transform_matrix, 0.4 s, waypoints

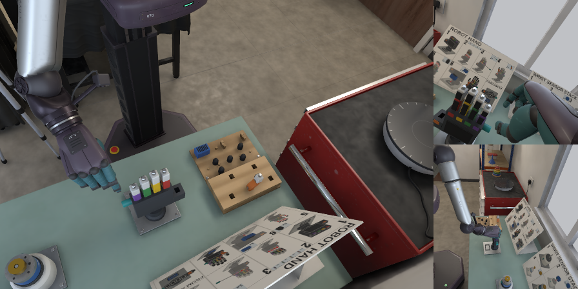R 497 -311 232, 34 16 -93, 94 -9 33, 17, tips 16 24 124, 15 70 125, 6 43 70, -10 40 63, -22 39 55. Base. Camera 816 -347 839, -39 38 -84, 57 81 11
matrix: 0.034 0.941 0.338 0.497 0.982 -0.095 0.164 -0.311 0.186 0.326 -0.927 0.232; gripper: 0.017; thumb: 0.016 0.024 0.124; index: 0.015 0.070 0.125; middle: 0.006 0.043 0.070; ring: -0.010 0.040 0.063; little: -0.022 0.039 0.055
base: 0.000 0.000 0.000

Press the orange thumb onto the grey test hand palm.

matrix: 0.081 0.971 0.225 0.524 0.995 -0.067 -0.069 -0.216 -0.051 0.230 -0.972 0.262; gripper: 0.018; middle: 0.006 0.043 0.074; ring: -0.010 0.040 0.066; little: -0.021 0.040 0.058
